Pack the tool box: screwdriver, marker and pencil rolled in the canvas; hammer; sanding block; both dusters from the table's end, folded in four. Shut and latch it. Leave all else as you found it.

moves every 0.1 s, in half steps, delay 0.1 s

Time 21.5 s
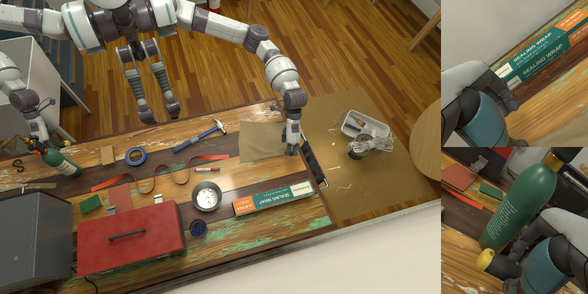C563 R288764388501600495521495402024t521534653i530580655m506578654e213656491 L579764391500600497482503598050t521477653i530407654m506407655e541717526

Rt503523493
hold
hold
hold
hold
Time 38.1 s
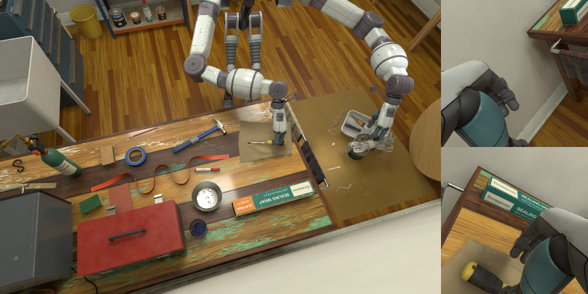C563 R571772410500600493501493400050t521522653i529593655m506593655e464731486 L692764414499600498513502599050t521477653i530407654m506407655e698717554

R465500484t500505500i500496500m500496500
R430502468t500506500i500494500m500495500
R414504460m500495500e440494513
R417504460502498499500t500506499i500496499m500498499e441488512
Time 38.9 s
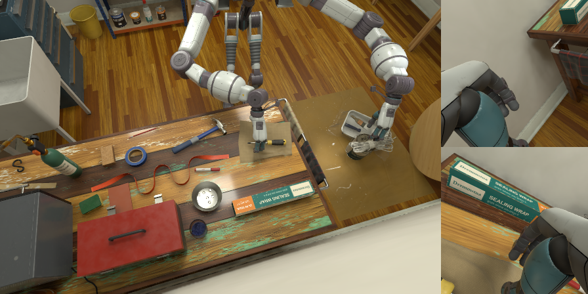C563 R541773396500600494502494400038t521529653i530587655m506588654e444729491 L692764414499600498513503599050t521477653i530407654m506407655e698717555

R418502462e458492514
R417504460503500500500e461492515
R418502462e464488512
R421502462e465490514
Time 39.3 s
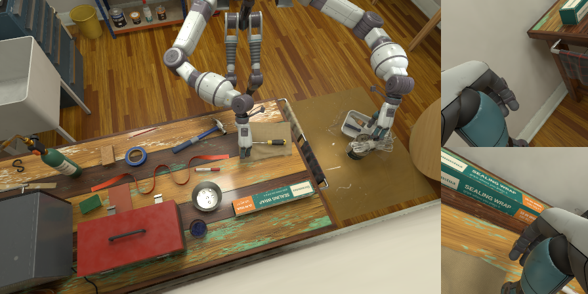C563 R523774388500600496502496400038t521529653i530587654m506588654e435726494 L692764414499600498513503599050t521477653i530407654m506407655e698717555

R418500462e467488513
R418502462500498500500
R417502460
R420502461
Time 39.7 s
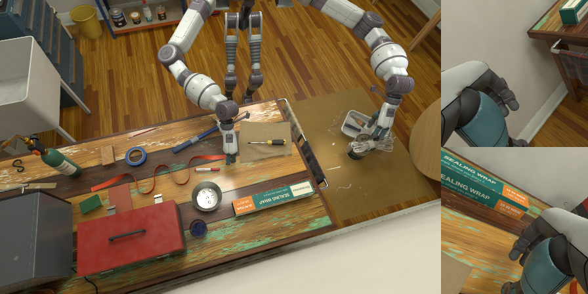C563 R505774379500600496503496400038t521529653i530587654m506588654e429724496 L692764414499600498513503599050t521477653i530407654m506407655e698717555

R420502461500500500500
R418502462e484488505
R421502462500500500500e485486504
R425502464e490490503
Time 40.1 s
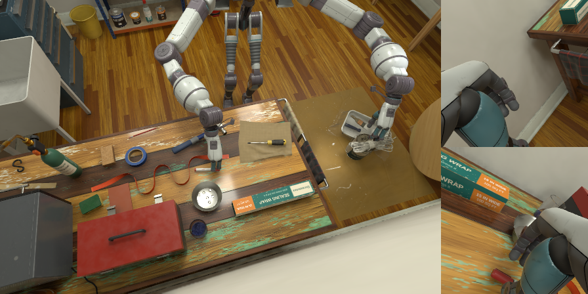C563 R488774371500600496504496400038t521529653i530587654m506588654e426722498 L692764414499600498513503599050t521477653i530407654m506407655e698717554

R453502478500500500500
R484500492
hold
hold
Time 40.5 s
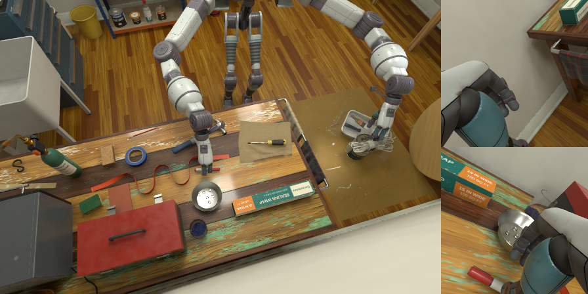C563 R482774368500600496504496400038t521529653i530587654m506588654e425722498 L692764414499600498513502599050t521477653i530407654m506407655e698717554

hold
hold
R496522501
R492542499
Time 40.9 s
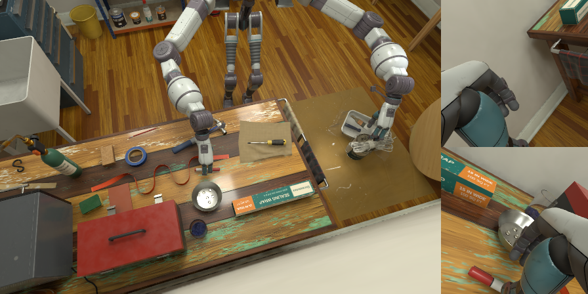C563 R481776368500600496504496400038t521529653i530587654m506588654e425722498 L692764414499600498513503599050t521477653i530407654m506407655e698717554

R492552499
R492546499
R493540500
R497528500
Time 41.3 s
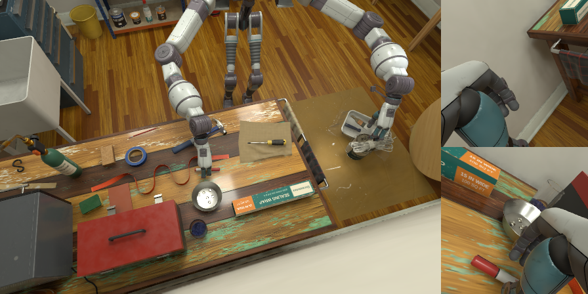C563 R479786368500600496504496400038t521529653i530587654m506588654e426727499 L692764414499600498513502599050t521477653i530407654m506407655e698717554

R500522500
R500522500
R500514500
hold
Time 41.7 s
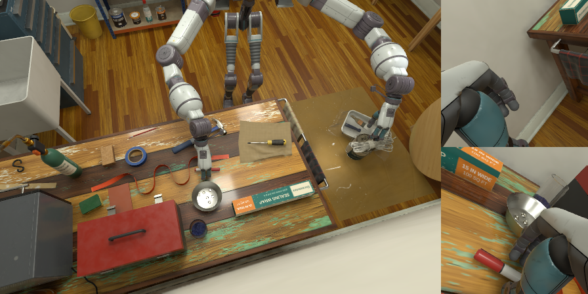C563 R479790368500600496504496400038t521529653i530587654m506588654e427728499 L692764414499600498513503599050t521477653i530407654m506407655e698717554

Rt500502500i500499500m500498500
Rt500506500i500496500m500495500
Rm500495500
Rt500506500i500496500m500495500
Rt500506500i500496500m500495500
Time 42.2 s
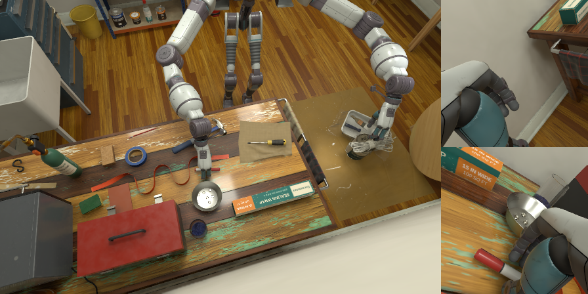C563 R479790368500600497504497400031t521532654i530583654m506583654e427728499 L692764414499600498513503599050t521477653i530407654m506407655e698717554

R502506499t500506499i500496500m500495500
Rt500507499i500496500m500495500
Rt500506499i500496500m500495500
Ri500496500m500495500
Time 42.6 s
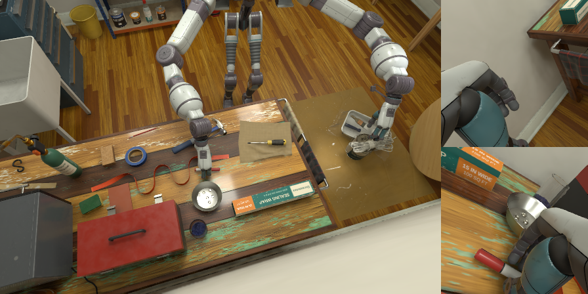C563 R480790368500600497504497400020t521537653i530578654m506576655e427728499 L692764414499600498513503599050t521477653i530407654m506407655e698717554

Rt500504500i500496500m500495500
Rt500504500i500496500m500495500
Rt501500500i500495500m500500499
Ri500495500m500501499
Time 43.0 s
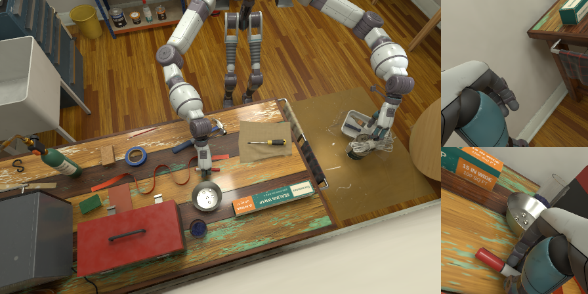C563 R480790368500600496504496400013t521539654i530573655m506572655e427728499 L692764414499600497513503599050t521477653i530407654m506407655e698717554

Rt501505499i500499499m500498499
Rt501511497i500497498m500495499
Rt501516496i500494497m500494498
Rt501516495i500492497
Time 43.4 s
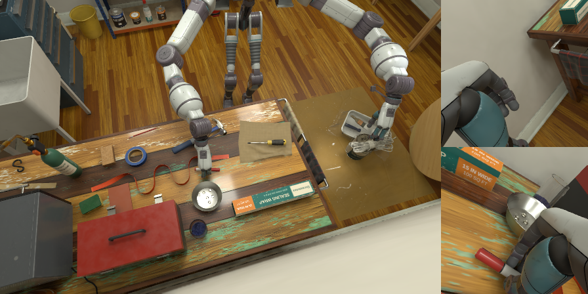C563 R480790368500600496504496400011t521540653i530572654m506571654e427729499 L692764414499600498513503599050t521477653i530407654m506407655e698717554

Rt501515496
Rm500494498
hold
hold
R500494500e496490498
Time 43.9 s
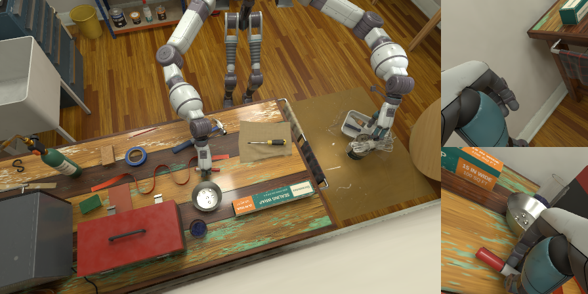C563 R480790368500600496504496400010t521541653i530572654m505571654e427729499 L692764414499600498513503599050t521477653i530407654m506407655e698717554

R500484500
R499478498
R503474500
R518462507
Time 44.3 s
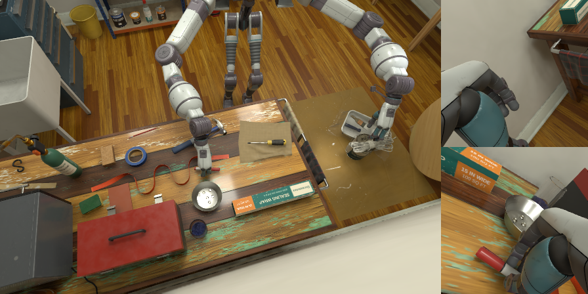C563 R480786368500600496504496400010t521541653i530572654m505571655e426726499 L692764414499600498513502599050t521477653i530407654m506407655e698717554

R534452514
R542448518
R546452520
R561472527e507490492
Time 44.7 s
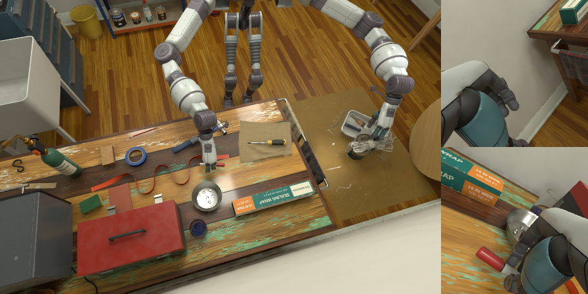C563 R488775371500600496504496400010t521541653i530572654m505571655e426724498 L692764414499600498513502599050t521477653i530407654m506407655e698717554

R574492534e514498489
R582500538e518506491
R583500540e523510490
R585500538502502499500e527512489
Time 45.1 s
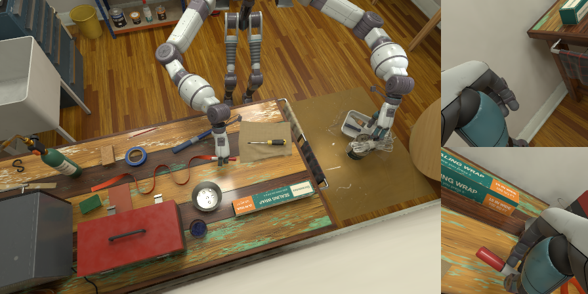C563 R505774379500600496504496400010t521541653i530572654m505571655e429724497 L692764414499600498513502599050t521477653i530407654m506407655e698717554

R583502540e529510488
R582502541e530508487
R583500540e535510486
R582500538500502500500e536510485
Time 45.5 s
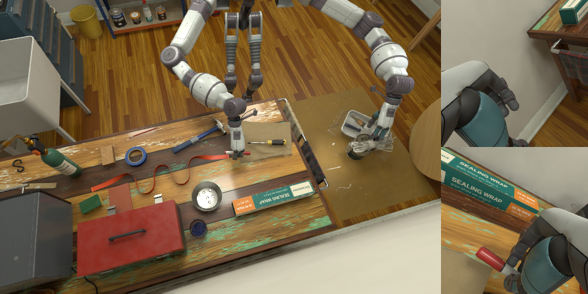C563 R523774388500600496502496400010t521541653i530572654m505571655e435727494 L692764414499600498513502599050t521477653i530407654m506407655e698717554

R583502540
R582500538m501493497
R583500540501500502500
R583502540e548506484
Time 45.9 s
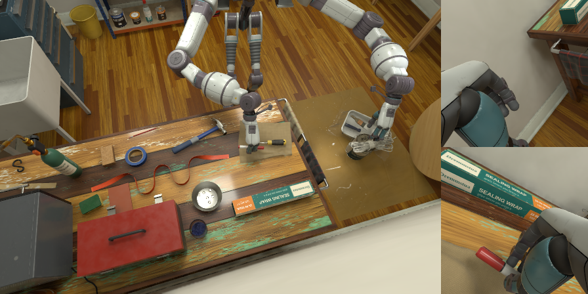C563 R541774397500600496501496400010t521541653i530572654m506571655e445729491 L692764414500600498513502599050t521477653i530407654m506407655e698717554

R576502537e545504486
R547498522e528502491
hold
hold
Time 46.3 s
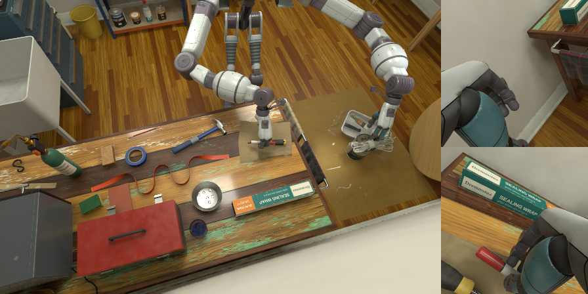C563 R552774402499600496501497400010t521541653i530572654m506571654e451730488 L692765414499600498513502599050t521477653i530407654m506407655e698717554

hold
R500500500
hold
hold
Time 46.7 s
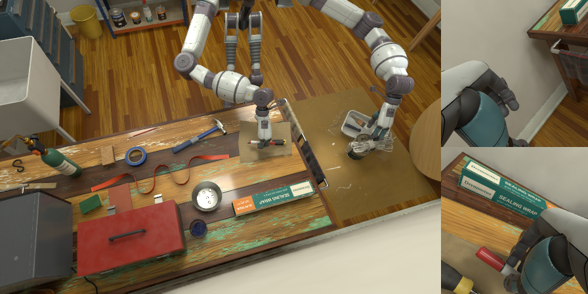C563 R552774402500600497501497400010t521541653i530572654m506571654e451730488 L692764414499600498513502599050t521477653i530407654m506407655e698717554

R501500502500502500500
hold
hold
hold
R502520499
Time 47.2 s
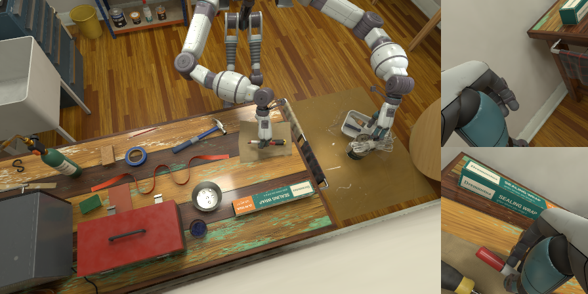C563 R552774402500600497501497400010t521541653i530572654m506571654e451730488 L692764414499600498513502599050t521477653i530407654m506407655e698717554

R503540498
R504550499
R504544499
R502532499
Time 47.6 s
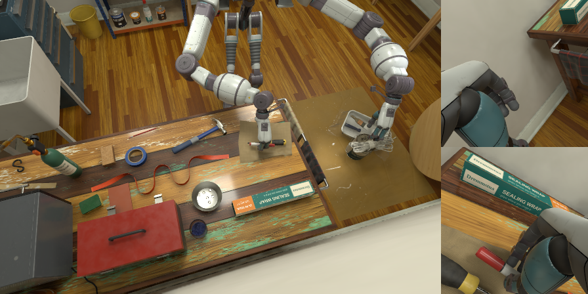C563 R553782401500600497501497400010t521541653i530572654m506571654e453735490 L692764414499600498513502599050t521477653i530407654m506407655e698717554

R500522500e498504504
R498516501t500514496i500493498m501493496
R499514498t500511497i500495498m500494497
R500510500t500504499i500498499m500498499
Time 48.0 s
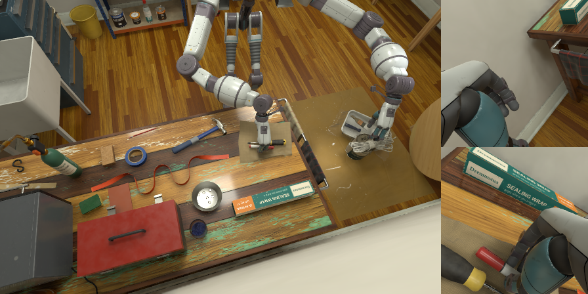C563 R553787402500600497501497400010t521541653i530572654m506570654e453736490 L692764414499600498513503599050t521477653i530407654m506407655e698717554

Rt500499500i500501500m500500501
R500500500m500501500
Ri500501500m500501500
Rt500499500i500501500m500501500
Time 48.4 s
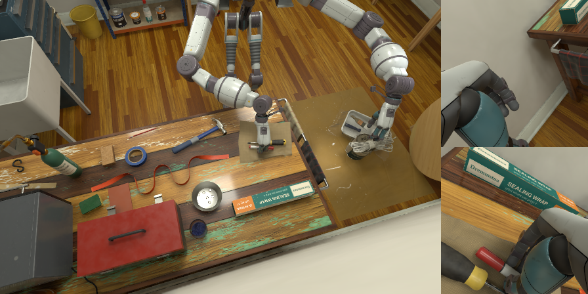C563 R553788401500600497501497400014t521539653i530573654m506572655e453736491 L692764414499600498513502599050t521477653i530407654m506407655e698717554

Rt500497500i500503500m500503500
Rt500494500i500507500m500508500
Rt500496500m500508500
Rt500499500
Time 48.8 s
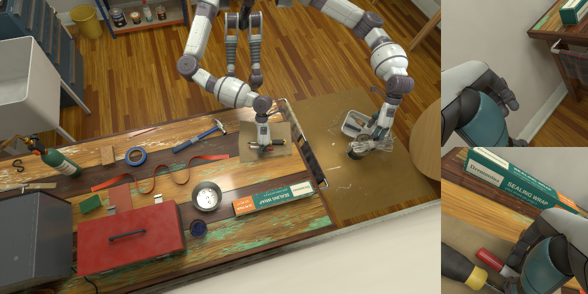C563 R553788401500600497501497400023t521535653i530579654m506578655e453736491 L692764414499600498513502599050t521477653i530407654m506407655e698717554

hold
hold
hold
hold
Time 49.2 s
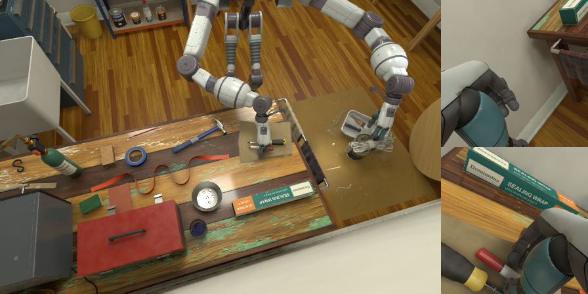C563 R553788401500600497501497400026t521535653i530581654m506581655e453736491 L692764414499600498513502599050t521477653i530407654m506407655e698717554

hold
R497500500
hold
hold
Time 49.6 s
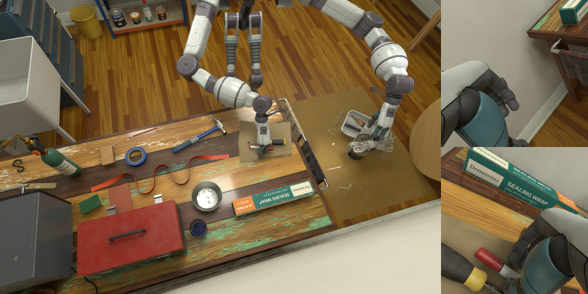C563 R553788401500600497501497400026t521535653i530581654m506581655e453736491 L692764414499600498513502599050t521477653i530407654m506407655e698717554

hold
R502488499
R500476497
R500468497
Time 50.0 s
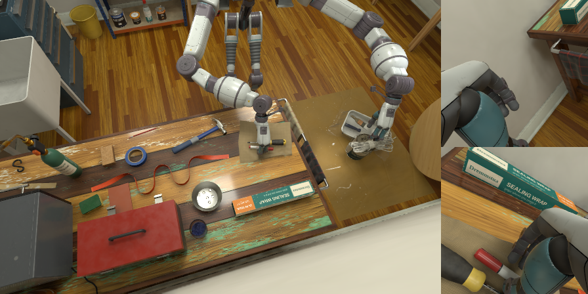C563 R553786401500600497501497400026t521535653i530581654m506581655e453735490 L692764414499600498513502599050t521477653i530407654m506407655e698717554

R497468500
R486460505
R474450512e467474500
R468444514e463470501
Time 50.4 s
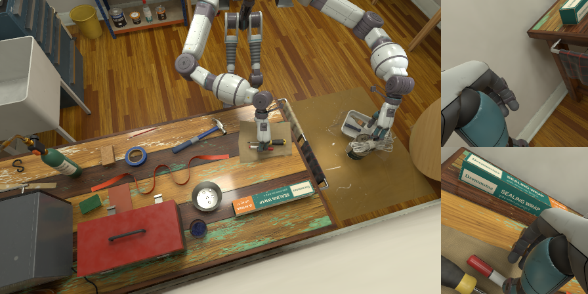C563 R550777402500600496501496400026t521535653i530581654m506581655e449731490 L692765414499600498513502599050t521477653i530407654m506407655e698717554

R469446512e467474503
R482468509
R494488502
R502500499
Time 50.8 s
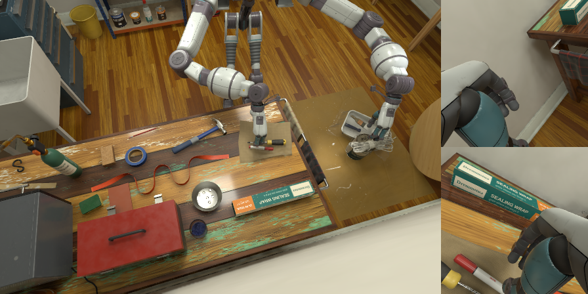C563 R546769404500600496501496400026t521535653i530581654m506581655e445728490 L692764414499600498513503599050t521477653i530407654m506407655e698717555

hold
Ri500501501
Rt500495501i499508502m500496497
Rt500480503i497523504m501482482
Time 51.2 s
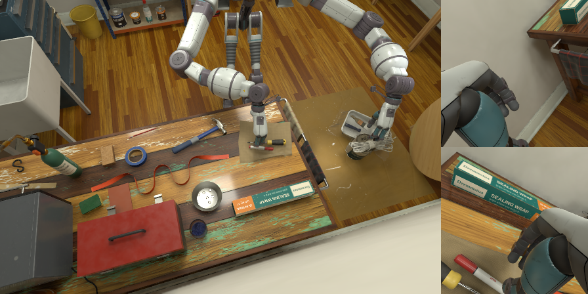C563 R546769404500600497501497400028t521534654i530584655m506580654e445728490 L692764414499600498513502599050t521477653i530407654m506407655e698717554

Rt500464501i494533501m502475462
Rt500462498i493537496m502481449
Rt501472496i495525495
Rm501499484
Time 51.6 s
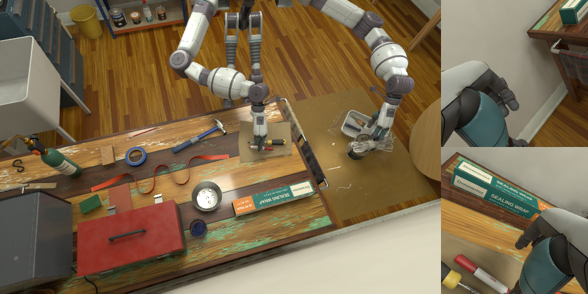C563 R546769404500600497501497400078t521492654i523626654m508554601e445728490 L692764414499600498513502599050t521477653i530407654m506407655e698717554

Rt500494498m500500494
Rm500501495
hold
hold
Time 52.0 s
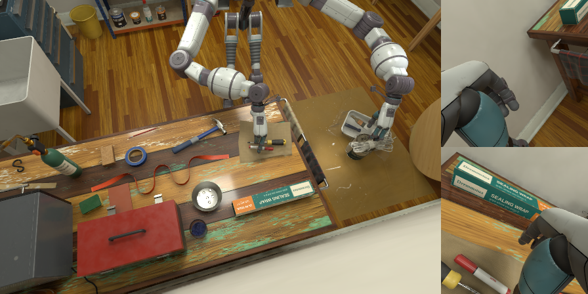C563 R546769404500600497501497400086t521486652i522630653m508555593e445728490 L692764414499600498513502599050t521477653i530407654m506407655e698717554

hold
R462500504500496500500t500507502i499492502
R426502509500494500500t500511502i499489502
R407502511502494499500t500513501i500488501e417494536
R409502509502492499500t500511500i500489500e421490538
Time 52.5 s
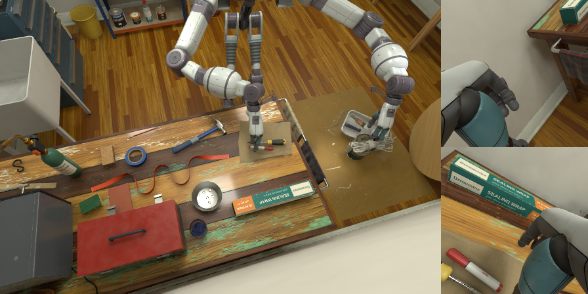C563 R536770405500600497503497400072t522495654i521620655m508555593e434728495 L692765414499600498513502599050t521477653i530407654m506407655e698717554

R410500508500492500500t500510500i500490500e425488540
R414502510500494500500t500510500i500490500e429488542
R413502508503494500500t500509499i500490495e433488541
R413502508503494500500t500510493i501490489e434488543
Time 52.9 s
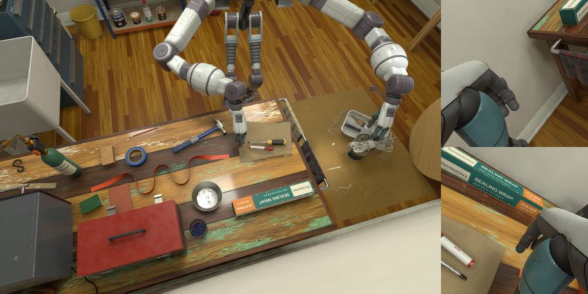C563 R517770407500600496509497400052t522508653i521606654m508555593e418725504 L692764414499600498513502599050t521477653i530407654m506407655e698717555

R413504508502494499500t501511486i502491485e437486546
R413502508502492499500t502510483i503492486
R413500508500492500500t502506487i502491492
R414502510500494500500t501506493i502491497
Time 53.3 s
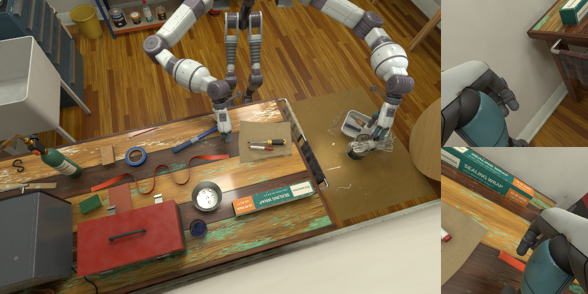C563 R498770409500600497514497401030t524523637i524592637m508555593e405722515 L692764414499600497513503599050t521477653i530407654m506407655e698717555

R413502508503494500500t500508498i501490500
R412502510503494500500t500509500i501495500e451474545
R413500508500494500500t500507500i501495500
R413500508500492500500t500506500
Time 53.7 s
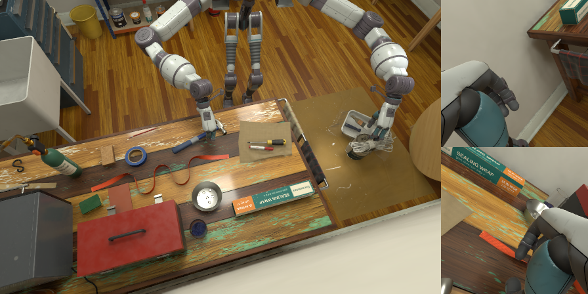C563 R479771411500600498519498402016t524532634i526582636m508555593e394718525 L692764414499600498513502599050t521477653i530407654m506407655e698717554

R413502508502492499500t500497499i500498499
R413502508502494499500t500499498i500496498m500499498
R414502510500494500500t500499500i500499500m500499500
R413502508501494502500t500503501e469476542
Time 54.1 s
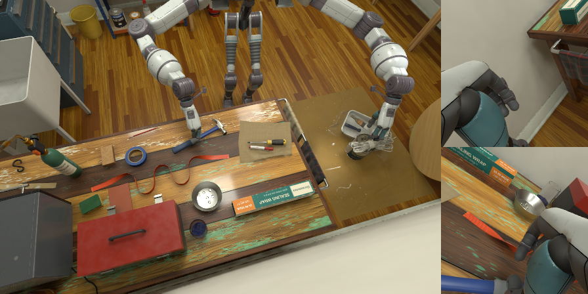C563 R460771413500600498524498403013t524533632i526578634m508554592e386714536 L692764414499600498513503599050t521477653i530407654m506407655e698717555

R413502508503494500500t500504501m500500501e472474539
R413500508502494499500t500501500i500499500
R412502510500494500500t500503498i500496498m500500498
R413502511500492500500t500502500i500501500m500501500
